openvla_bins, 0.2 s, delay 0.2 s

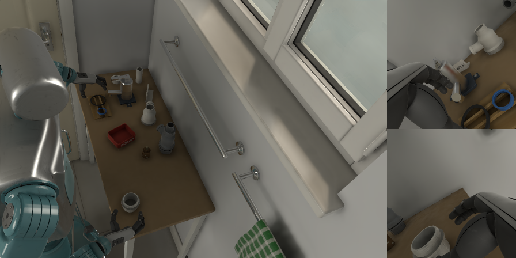R -242 315 1187, 0 -54 84, 98 16 10, 74, tips 15 2 124, 21 91 125, 4 91 125. L -457 -171 1478, 4 50 87, -89 42 -20, 85, tips 15 3 125, 21 -97 125, 4 -97 125. Base. Camera 1949, 19 -63 -76

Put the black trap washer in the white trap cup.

128 128 128 128 128 128 198 128 128 128 128 128 128 128 128 128 127 128 129 119 135 157 226 128 128 128 128 128 128 128 128 128 128 128 128
